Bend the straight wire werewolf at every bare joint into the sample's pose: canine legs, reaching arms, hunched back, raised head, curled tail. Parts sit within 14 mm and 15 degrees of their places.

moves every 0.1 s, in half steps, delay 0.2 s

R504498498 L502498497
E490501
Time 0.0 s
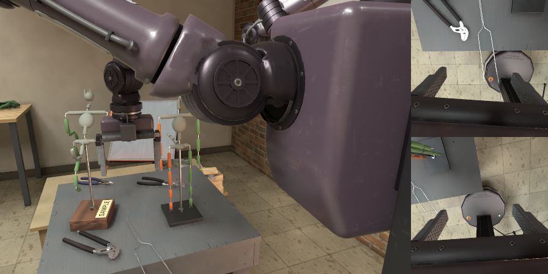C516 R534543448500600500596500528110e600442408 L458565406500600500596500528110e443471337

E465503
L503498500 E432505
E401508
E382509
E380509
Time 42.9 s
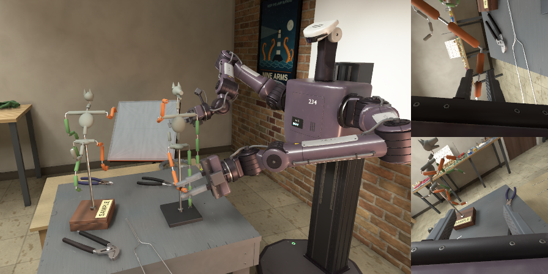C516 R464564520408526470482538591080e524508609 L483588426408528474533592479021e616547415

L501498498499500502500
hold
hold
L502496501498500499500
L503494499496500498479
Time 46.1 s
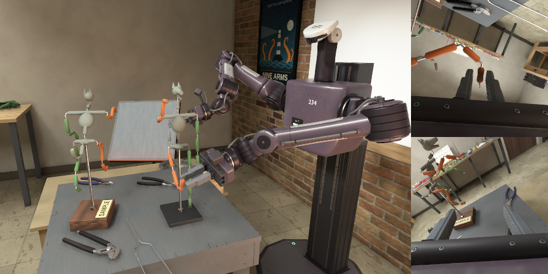C516 R464564520408526470482538591080e524509609 L487582429415526453553531421021e610536418

L498502514552496515500
L496500514552494515500
L496500516553494513500
L496500516552496515500e507518494
L496502516552496515500
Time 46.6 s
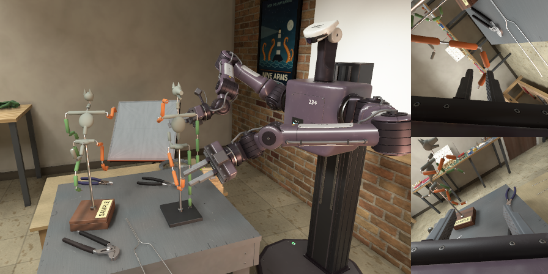C516 R464564520408526470482538591080e524508609 L487582433414535464550570449021e614544416

L496502514552494515500
L496502514550494515500
L496500516550496515500
L496500516553496513500
L496500516553494513500
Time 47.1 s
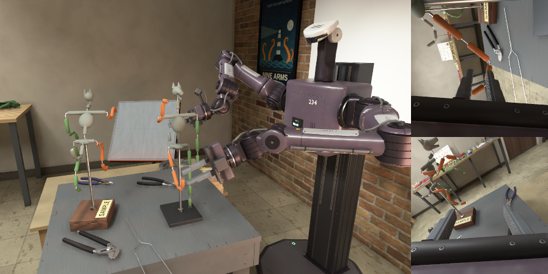C516 R464564520408526470482538591080e524508609 L486583437410537477539592493021e617550415

L496502516550494515500e507520499
L494502515550496515500
L492502514552496515500
L489502515552494515500
L483504515548494514500
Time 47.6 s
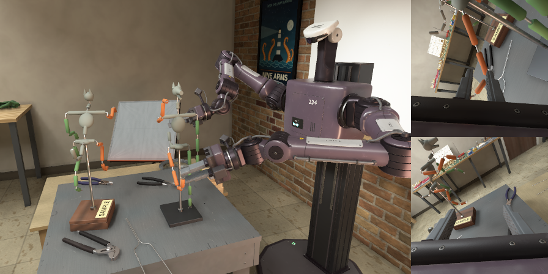C516 R464564520408526470482538591080e524508609 L484584441406533491526587541021e619556414

L472506510533498509500
L465510507516500504500
L475506503506500502500
hold
hold
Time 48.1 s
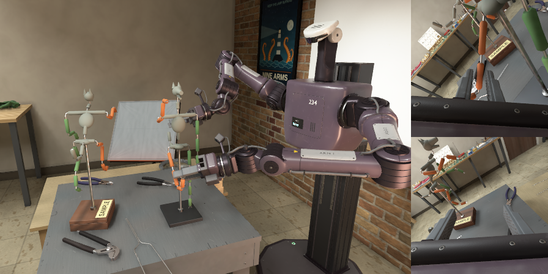C516 R464564520408526470482538591080e524508609 L477586444403525498516569571021e616564417

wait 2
L502498501
hold
L500496500
hold
L502498501
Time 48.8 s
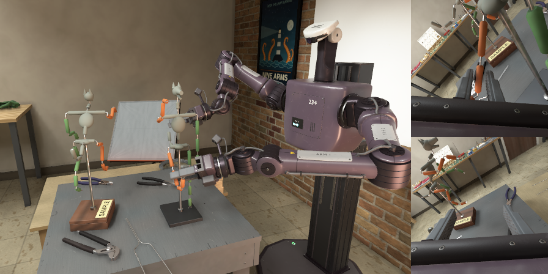C516 R464564520408526470482538591080e524508609 L476586444403525498516568571021e615564417

hold
hold
L503498499500500500479
hold
L502498501
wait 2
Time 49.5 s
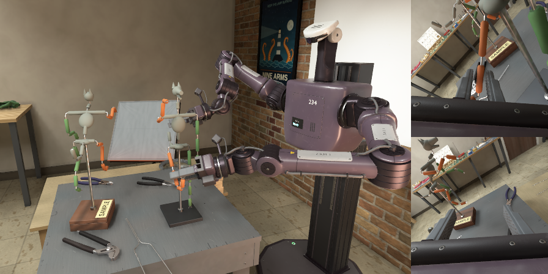C516 R464564520408526470482538591080e524508609 L476586444403525498516568571021e615564417

hold
hold
hold
L504492495493498497500
L507484488478498491500e495474496
L511474483465498485500e492458494
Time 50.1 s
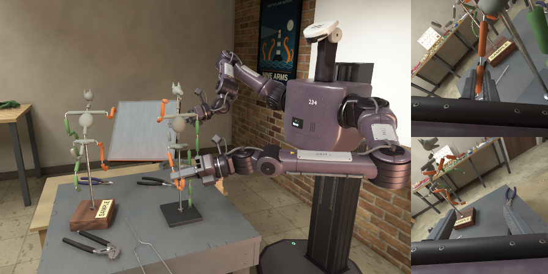C516 R464564520408526470482538591080e524508609 L476586444403525498516568571011e615564417

L512468481459498483500
L509468484459500485500
L509466489460500486500
L506474492481500494500
L503492499516500509500
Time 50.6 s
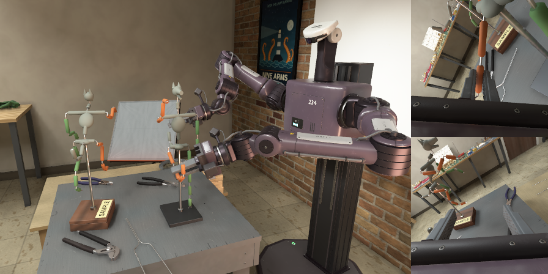C516 R464564520408526470482538591080e524509609 L478580440407536488526584547011e613555416

L501500503540500519500
L500502504549500523500
L500502506553500524500
L499502508553500524500e514536502
L498500510554500522500e509532504
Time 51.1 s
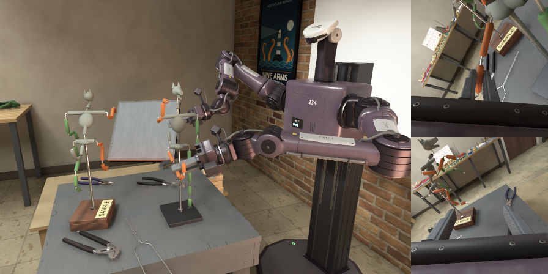C516 R464564520408526470482538591080e524509609 L478579440405531492522579557011e615557416

L498498510555500523500
L498498510555498523500
L497496512553498524500
L497494512553498524500
L497494512552500522500
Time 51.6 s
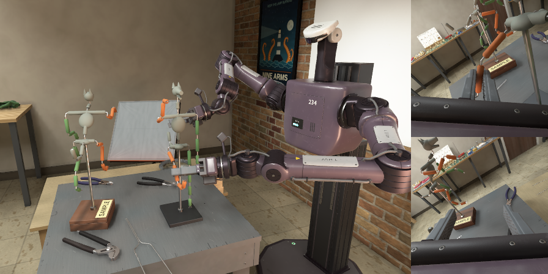C516 R464564520408526470482538591080e524508609 L477581442401512503509546588011e619568417

L497492512552500522500e486542522
L497492512552500522500e483542525
L497492512552500522500e481544531
L497490512552500522500e481546535
L497490512550500521500e480546537
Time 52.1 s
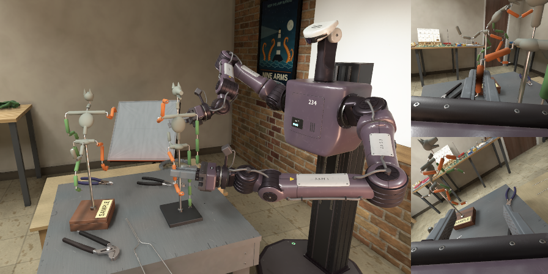C516 R464564520408526470482538591080e525509609 L475581445401489504503501600011e617580422

L498488510546500519500e478542536
L501492509533500514510e483530530
L502494505517500507500e489512515
hold
hold
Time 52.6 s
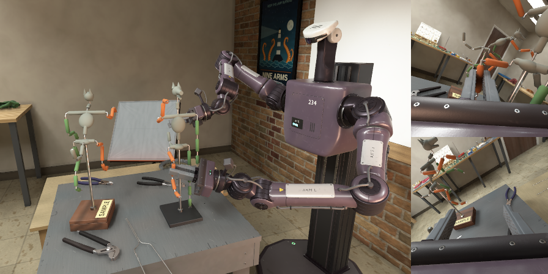C516 R464564520408526470482538591080e524508609 L474580448404471495507461592011e613591431

L503504499
hold
L519502501
L550500504
L578496505
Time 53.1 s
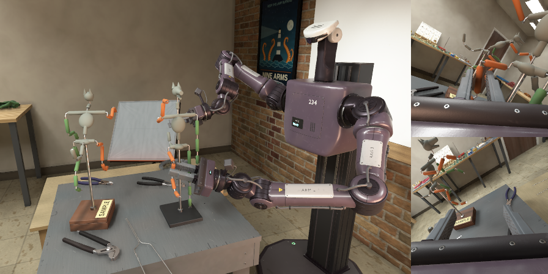C516 R464564520408526470482538591080e524508609 L474580448405471494507459591021e613592432

L595492507498500499500
L593478515493496495500
L579454524489494491500e554466469
L555432534482490486500
L529418538477488482500
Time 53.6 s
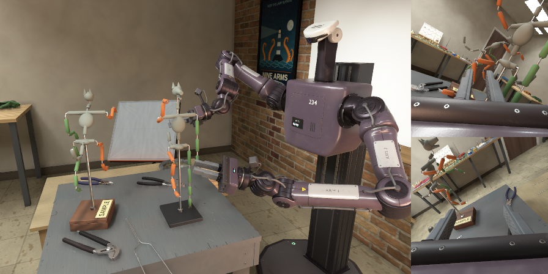C516 R464564520408526470482538591080e524508609 L494578450404473493505461592021e630590425

L513412540478488480500
L509408541478486480500
L505408539476486479500e445466492
L503408538476488479500
L488416530478488480500
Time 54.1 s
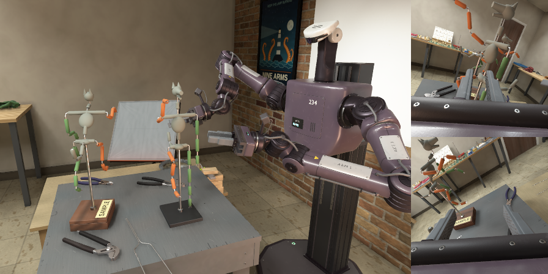C516 R464564520408526470482538591080e524509609 L503556460402487486489479597021e629581420

L459430515483488484500
L436454502489492491500
L430482492495498496500
L446496488
L479500493
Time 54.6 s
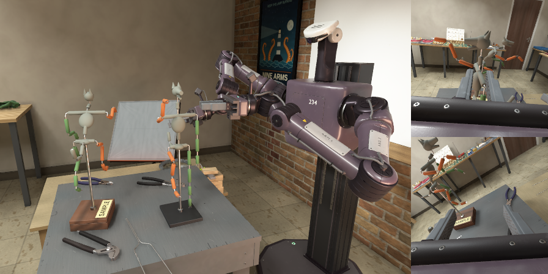C516 R464564520408526470482538591080e524508609 L494536466403499477477500597021e608576424

hold
L504498500
hold
L489500495
L465500490
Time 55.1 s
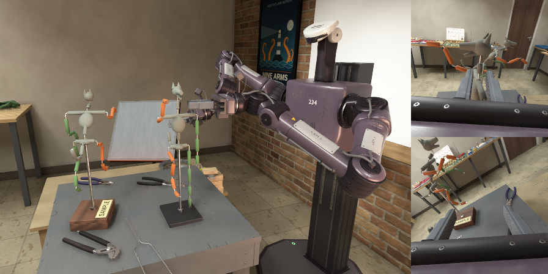C516 R464564520408526470482538591080e524508609 L487535464403500477477500597021e604575426

L454498490500500500500
L460500492499498497500e474486511
L476500494498498499479
L494498498500500500500
L503498499
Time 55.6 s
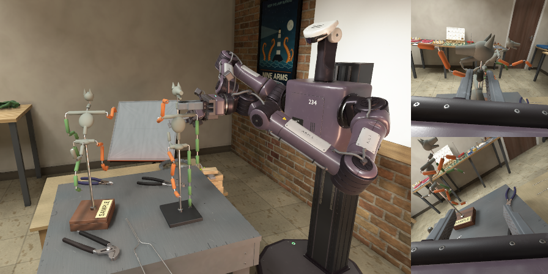C516 R464564520408526470482538591080e524508609 L478536462403500477477501597021e599573428

hold
hold
hold
L505498493509500504500
L509498484527500513500
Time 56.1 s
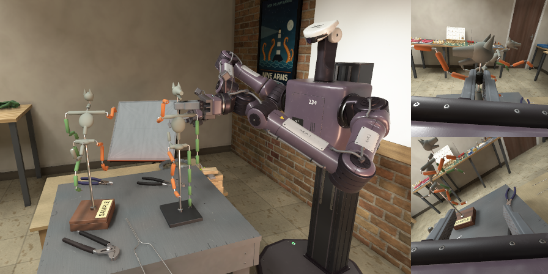C516 R464564520408526470482538591080e524508609 L477536462403501477477501597011e598573428

L513500475540500519500
L514502471548500520500
L514504471552500522500e517534507
L513506473552500522500
L513508473550498521500
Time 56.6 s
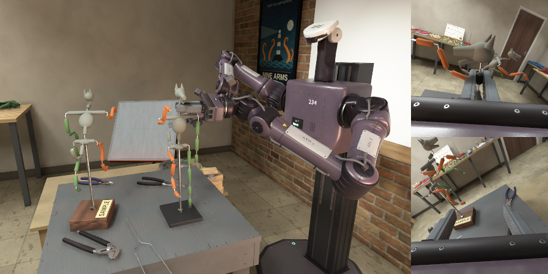C516 R464564520408526470482538591080e524508609 L479536457403495476478473594011e602579429

L513510475550498521500
L513512475550500521500
L513512475550500521500e510534522
L512514477552500522500e508532523
L511516479551500523500e505534528
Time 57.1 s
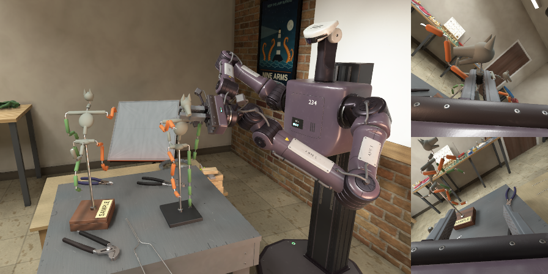C516 R464564520408526470482538591080e524509609 L482539450405488472488429570011e606589433

L510516480547500522500
L510516482544500519500
L508512486533500514510
L505506493517500507500
L503500499
